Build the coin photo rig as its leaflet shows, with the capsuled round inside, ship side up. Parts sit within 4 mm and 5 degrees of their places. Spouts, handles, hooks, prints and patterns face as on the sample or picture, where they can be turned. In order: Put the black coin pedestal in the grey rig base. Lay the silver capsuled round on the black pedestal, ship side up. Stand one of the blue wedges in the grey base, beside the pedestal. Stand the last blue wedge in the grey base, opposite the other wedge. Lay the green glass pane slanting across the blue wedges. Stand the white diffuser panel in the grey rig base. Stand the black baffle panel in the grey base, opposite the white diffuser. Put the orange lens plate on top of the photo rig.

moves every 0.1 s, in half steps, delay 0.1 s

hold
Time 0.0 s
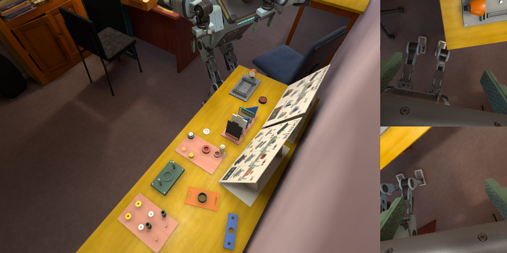C556 R511700521500600500415500447110e463661579 L603703566500600500415500448110e667673601

Le498510494
Le497522486
Le495534480
hold
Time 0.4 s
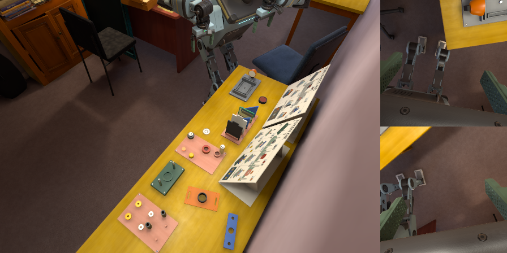C556 R511700521500600500415500447110e463661579 L603703566500600500415500448110e667676600

hold
hold
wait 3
B500499500
B500497501
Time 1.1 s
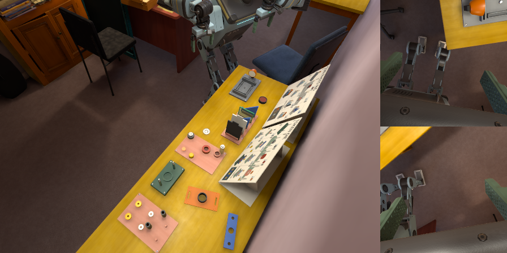C556 R511700521500600500415500447110e463661579 L603703566500600500415500448110e666678598

B500495502
B500493502
B501491502
B501490503
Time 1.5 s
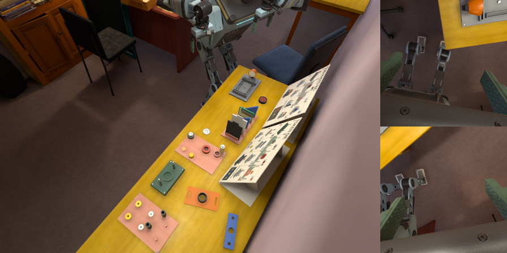C556 R510700519500600500415500447110e461661578 L602703565500600500415500447110e665678598

B501488503
B501486503
B501485504
B501483505
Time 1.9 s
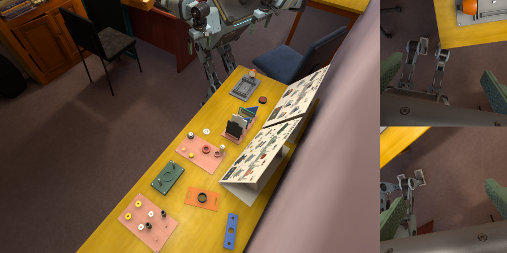C556 R507700516500600500416500446110e458661573 L598703562500600500416500446110e661678595

B501482505
B501480506
B501478506
B501477506
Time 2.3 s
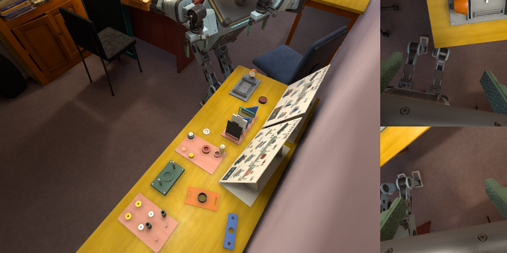C556 R502700510500600500417500445110e452661567 L593703557499600500417500445110e655678592

B501476507
B502474507
B502472507
B502471508
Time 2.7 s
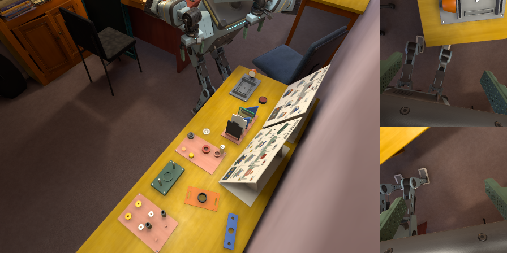C556 R496700502500600500418500443110e445661558 L585703551499600500418500443110e648678588

B502470509
B502469509
B501468509
B501467509
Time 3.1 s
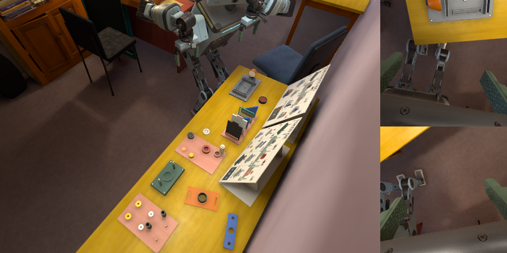C556 R489700492500600500419500441110e437661547 L577703544499600500419500441110e638678582

B502466509
B503465509
B503464510
B502464510
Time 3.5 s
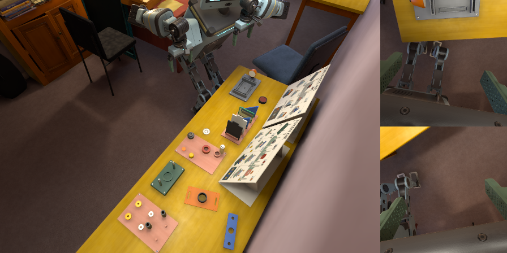C556 R481700481500600500421500439110e428661535 L567703535499600500421500439110e628678575

B502463510
B502462510
B502461511
B503461511
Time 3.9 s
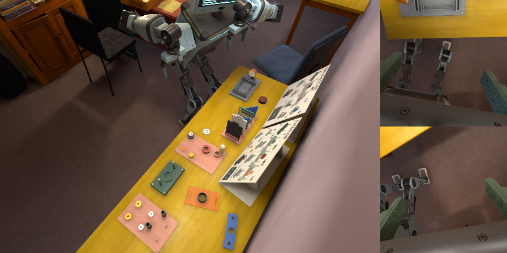C556 R473700469500600500423500436110e418661521 L557703526499600500423500436110e617678568

B503461511
B502460511
B502460511
B503460511
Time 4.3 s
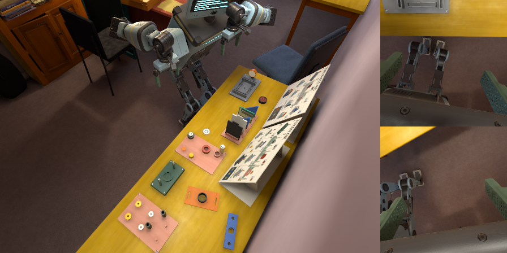C556 R465700455500600500425500433110e408661506 L548703515499600500425500434110e605678559

B503460511
B502460511
B502460511
B503460511
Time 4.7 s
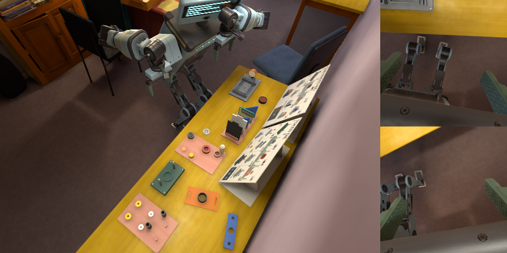C556 R457700441500600500428500431110e398661490 L538703504499600500428500431110e594678550

B503460511
B502460511
B502461511
B502462510
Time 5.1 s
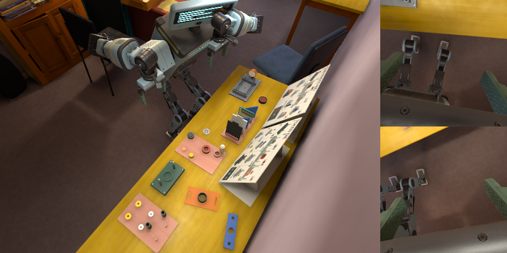C556 R450700427500600500430500428110e390661474 L528703493499600500430500429110e583678541

B502462510
B503462510
B503463511
B502464510
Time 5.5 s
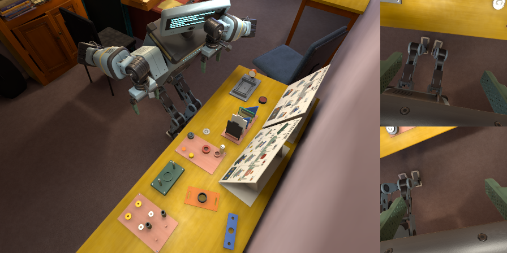C556 R443700414500600500432500426110e381661458 L519703482499600500432500427110e573678531

B502465510
B502466509
B502467509
B502468509
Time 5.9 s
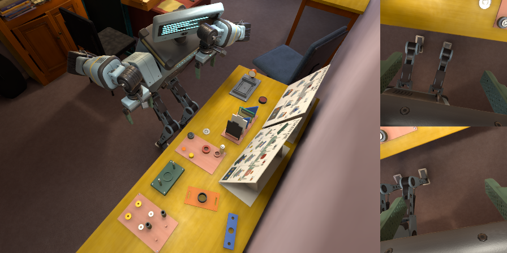C556 R437700401500600500435500424110e375661444 L512703471499600500434500425110e563678522

B502469509
B502470508
B502471508
B501472508
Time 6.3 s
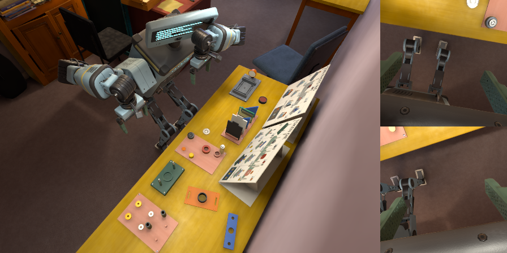C556 R433700390500600500437500423110e369661430 L505703462499600500436500423110e555678514

B501474507
B501475506
B502477506
B502478506
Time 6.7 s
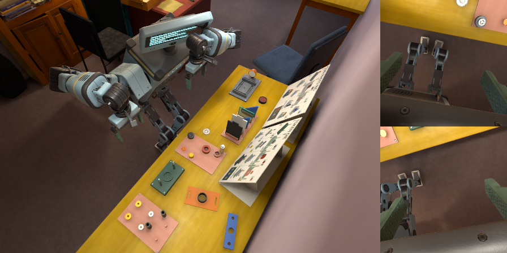C556 R429700380500600500438500421110e364661419 L500703454499600500438500421110e549678507

B501480506
B501481505
B501483505
B501485504
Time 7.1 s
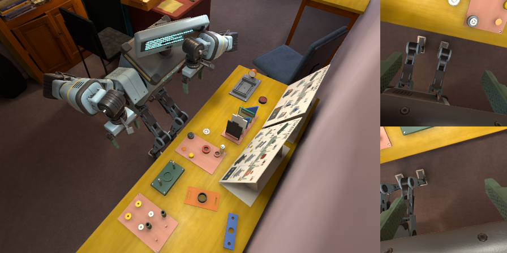C556 R427700373500600500440500420110e361661410 L496703448499600500439500420110e544678501

B501486504
B500488503
B500490503
B501491503
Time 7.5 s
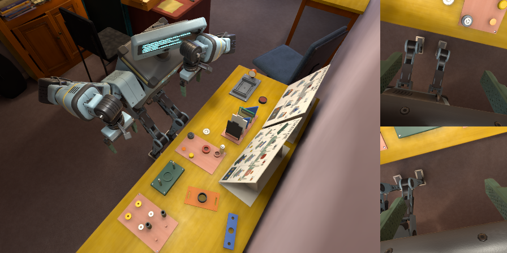C556 R425700368500600500441500420110e359661404 L494703443499600500440500420110e541678498

B501493502
B500495501
B500497501
hold
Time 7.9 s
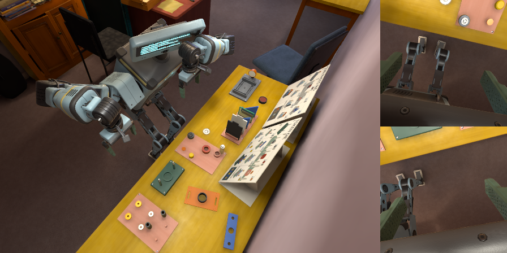C556 R424700365500600500441500419110e357661401 L493703441499600500441500419110e539678496

hold
L509504509e507490514
L517506521e518484532
L530510540e534502542
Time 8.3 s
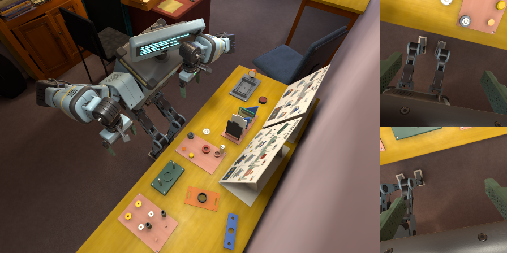C556 R424700365500600500441500419110e357661401 L494703443499600500441500419110e539678497

L543514555e543508555
L556520565e548494583
L563522574e545480606
L563522579e543496605
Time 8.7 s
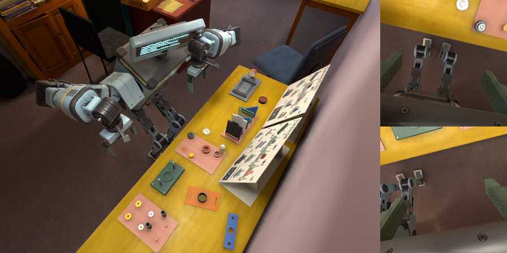C556 R424700365500600500441501419110e357661401 L504707455499600500441500419110e548677510

L563522579e537506602
L565524580e530510603
L565522580e527520602
L565522580e522532598
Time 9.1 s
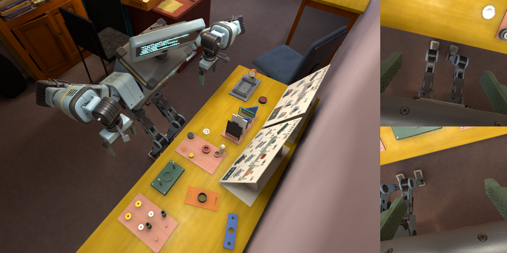C556 R424700365501600500441501419110e357661401 L518712473499600500441499419110e557677534

L565524580e516538597
L563524579
L564522577
L566522578
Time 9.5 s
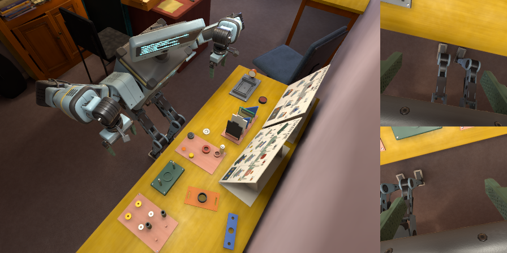C556 R424700365501600500441501419110e357661401 L533717490499600500441499419110e560686556

L565524580
L565524580
L563522579e472532586
L557520569
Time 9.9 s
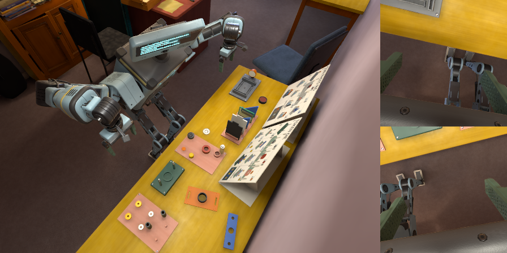C556 R424700365501600500441501419110e357661401 L547722508499600500441499419110e558695577

L548518559
L534512542
L521506527
L509504513
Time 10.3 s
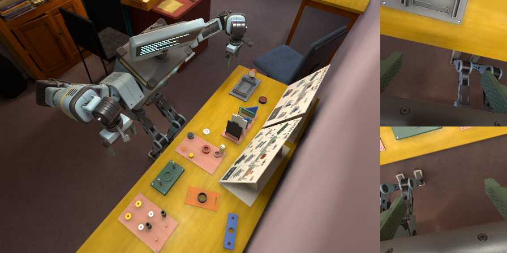C556 R424700366500600500441500419110e357661401 L556726519499600500441499420110e552701590

hold
L501500498502500501500
hold
hold
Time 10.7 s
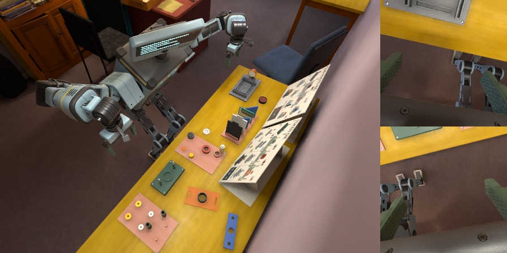C556 R424700365500600500441500419110e357661401 L557726520499600500441500420110e552701591

E502500
E516502
L500500500 E541507
E574512
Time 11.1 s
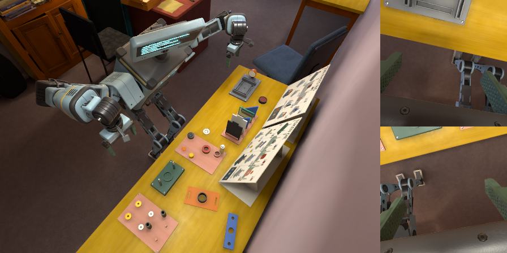C556 R424700365500600500441500419110e357661401 L557726520499600501441500419110e552701591

E605517
E630520
E644523
E646523
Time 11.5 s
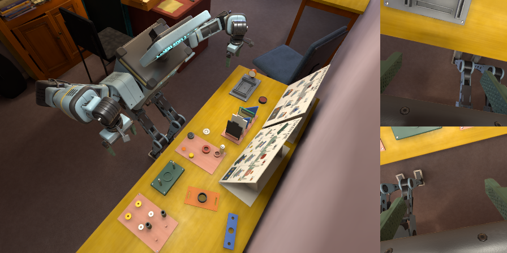C556 R424700365500600500441500419110e357661401 L557726520499600501441500419110e552701591

E636522
E616518
E586513
E551508
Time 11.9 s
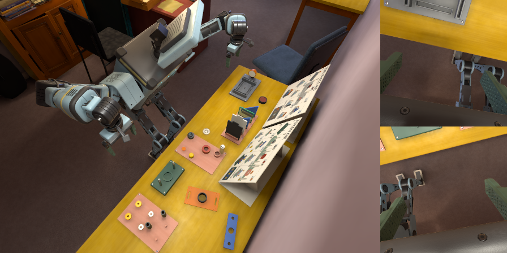C556 R424700365500600500441500419110e357661401 L557726520499600500441500419110e552701591

hold
hold
hold
hold
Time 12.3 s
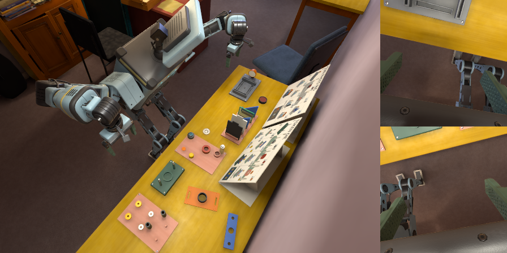C556 R424700365500600500441500419110e357661401 L557726520499600500441500419110e552701591

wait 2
L508506496500502500460
L521516489500504500460
L535528480500506500462
L548538470500508500500
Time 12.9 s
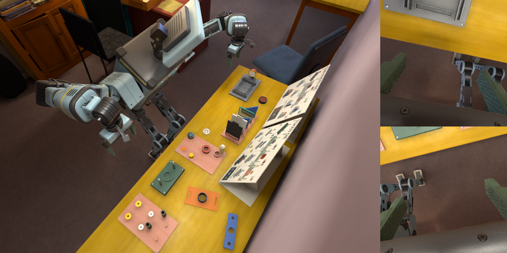C556 R424700365500600500441500419110e357661401 L559728519499600500440500420092e552702590

L560548463500512500500
L568556459500514500500e520510463
L572560457500514498500e520510463
L572560456498512498500e520512457
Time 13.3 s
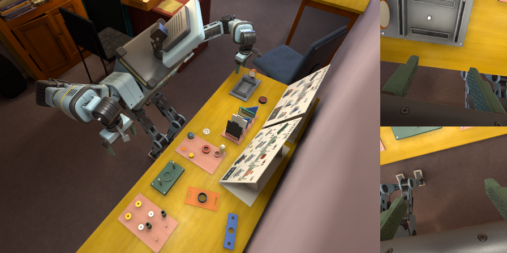C556 R424700365500600500441500419110e357661401 L572738511498600501433499426068e556704583

L572560456498512500500
L572558456498514498500
L572558456500514498500
L572558457500514498500
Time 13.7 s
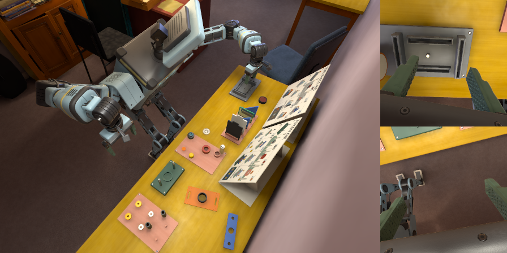C556 R424700365500600500441500419110e357661401 L588751501499600500426499433068e561708573

L570558457498514498500
L568558459498512498500
L560554465500510500500e507514440
L548550470500510500500
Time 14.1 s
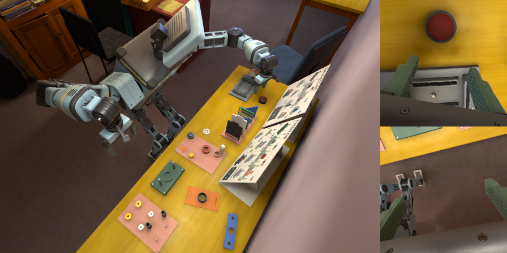C556 R424700365500600500441500419110e357661401 L603764492499600500420499441068e564713559

L531538480498506498500
L515526489498502498500
L506512496
hold
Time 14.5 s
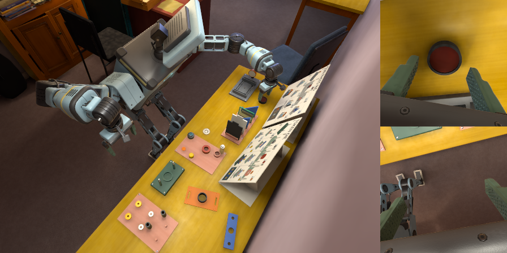C556 R424700365500600500441500419110e357661401 L611773488499600500417499445068e565716550

hold
hold
L500502500
L500506498
L498510498
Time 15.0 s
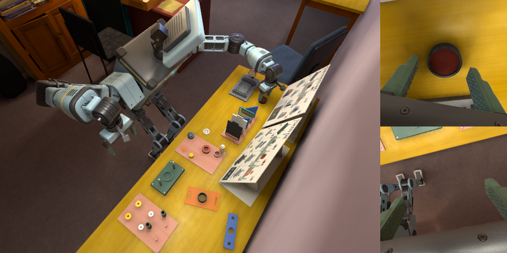C556 R424700365500600500441500419110e357661401 L611774488500600499417499445068e565716550

L498512498
L500512498
L500510498
L500510500
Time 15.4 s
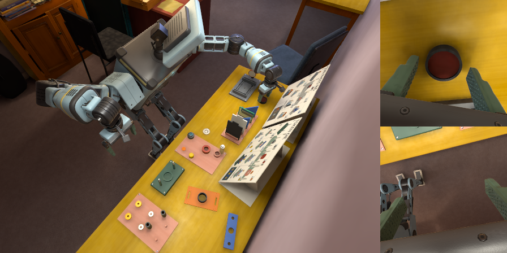C556 R424700365500600500441500419110e357661401 L611776487499600500417499444068e565717550

L500512500
L500512500
L498512500
L500512500
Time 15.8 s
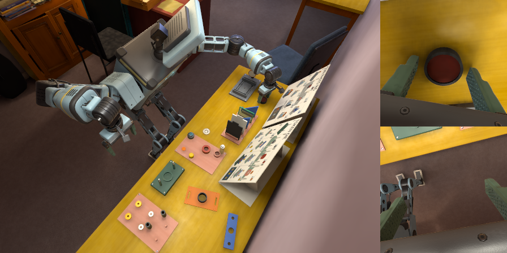C556 R424700365500600500441500419110e357661401 L611779487500600500417499444068e565718549

L500508500
hold
L500500500
hold
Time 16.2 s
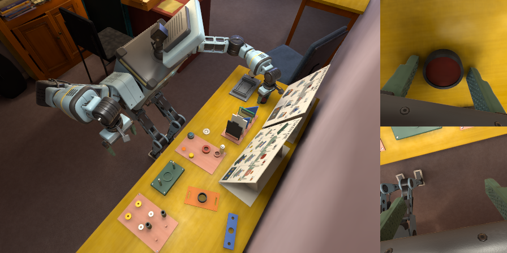C556 R424700365500600500441500419110e357661401 L610780487500600499417499445068e565719549

hold
L500500500500500500478
hold
hold
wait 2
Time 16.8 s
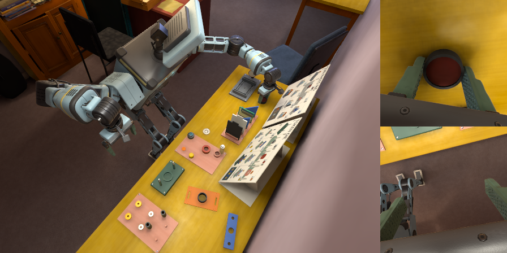C556 R424700365500600500441500419110e357661401 L610780487500600499417499445052e565719549

hold
L500494500500500500493
L500484500500500500504
L498470502
L492456508500498500500
L479448521500492500500
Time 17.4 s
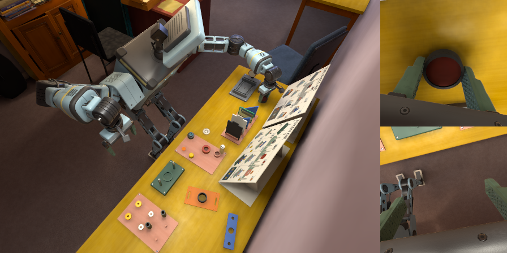C556 R424700365500600500441500419110e357661401 L610777487500600499417499445052e565718550

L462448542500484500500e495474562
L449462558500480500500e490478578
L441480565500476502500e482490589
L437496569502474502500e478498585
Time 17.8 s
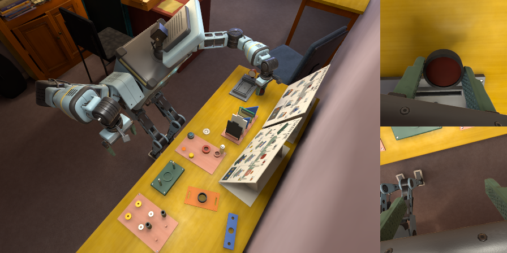C556 R424700365500600500441500419110e357661401 L603766495501600499423500436052e564713563

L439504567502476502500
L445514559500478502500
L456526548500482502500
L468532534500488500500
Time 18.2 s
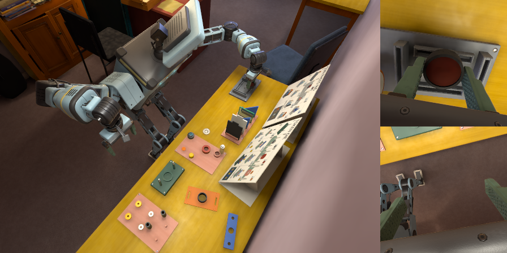C556 R424700365500600500441500419110e357661401 L590767510500600500436499423051e558713580

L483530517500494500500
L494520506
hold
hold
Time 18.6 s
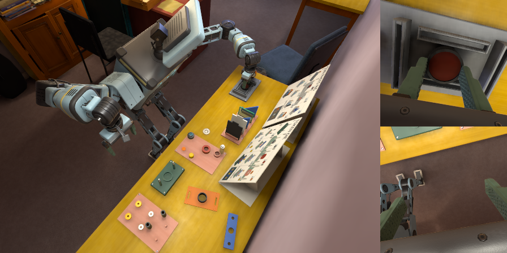C556 R424700366500600500441500419110e357661401 L585772514500600499440499420046e555715586

hold
L500500500500500500522
L500498500
L500488500
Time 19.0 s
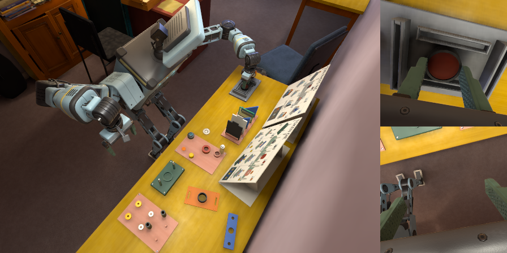C556 R424700365500600500441500419110e357661401 L585773514499600499440499420048e555715586

L498476500
L494466494500498500500
L487462481500496500490
L468472458500492500500
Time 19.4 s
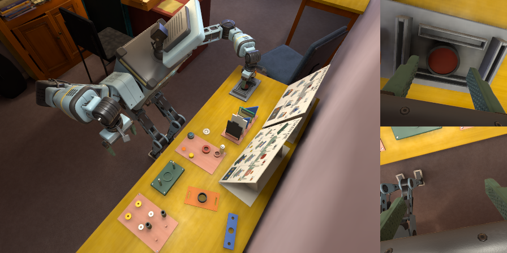C556 R424700365500600500441500419110e357661401 L584768514499600499441499419068e555714586

L449488437500486500500
L440498427502482500500
L438504423500482500500e523498443
L438508423500482500500e521498439
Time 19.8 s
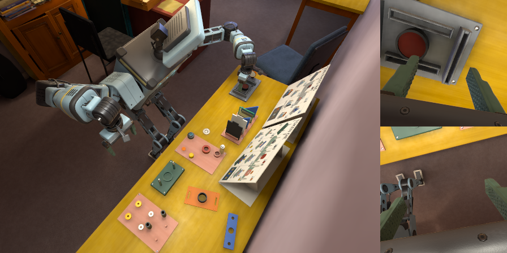C556 R424700365500600500441500419110e357661401 L574764502500600500449500414068e559714577

L438508423500482500500e519502431
L438508423500482502500e518506427
L438508423498482502500e514506421
L438508423498482500500e510506418
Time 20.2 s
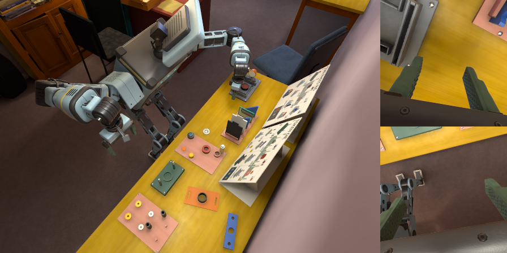C556 R424700365500600500441500419110e357661401 L560766485499600501461500408058e564714562

L438506423500480500500e506504414
L438508423500480500500e501506408
L438508423500482500500e495506408
L436508423500482500500e490506411
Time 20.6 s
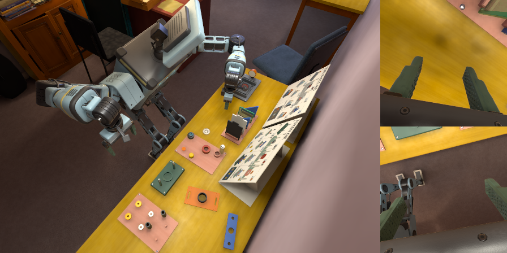C556 R424700365500600500441500419110e358661401 L547768468499600501475500403058e565715543

L436508423498482500500e484506411
L438508423498482500500e478504411
L438506423498482500500
L440508423500482500500
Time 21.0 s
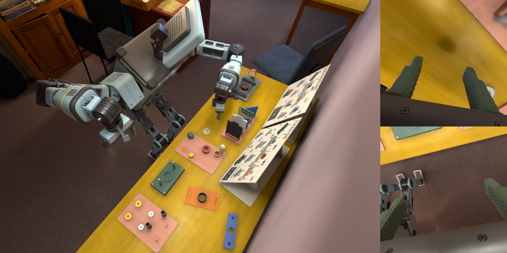C556 R424700365500600500441500419110e358661401 L532770451499600501489501401058e562716523

L442510427500484500500
L447514435498486500500
L457516448498488500500
L472518467500492500500
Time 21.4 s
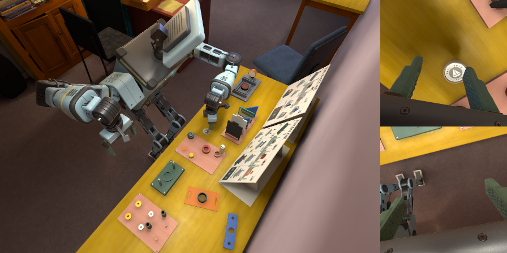C556 R424700365500600500441500419110e358661401 L520772435499600501502501400058e554718505

L485518481500496500500e487504481
L494512492498498502500e498500498
hold
L502500502500500500500
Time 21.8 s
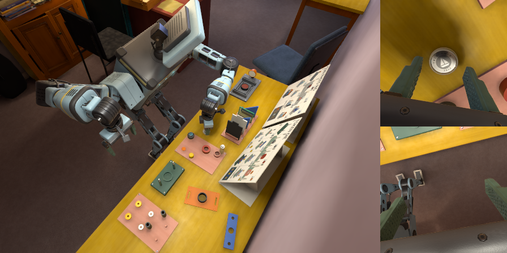C556 R424700365500600500441500419110e357661401 L515775430499600500506500400058e550719499

L500500500
hold
L500504500
L500510500
